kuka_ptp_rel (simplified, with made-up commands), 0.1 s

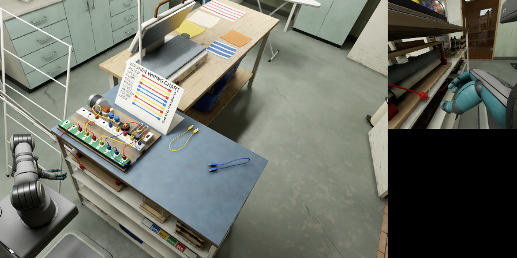R joints -54 79 19 92 103 -81 60, 326 230 725, 79 -3 -61, -3 -100 1, 31, tips 13 18 104, 18 61 105, 3 61 105. Torso joints 574. Base. Camera -134 -741 2156, 62 27 -73, 51 -85 12

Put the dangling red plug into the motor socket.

PTP_REL {A1 -0.02, A2 0.01, A3 0.01, A4 0.05, A5 0.00, A6 0.00, A7 0.07}
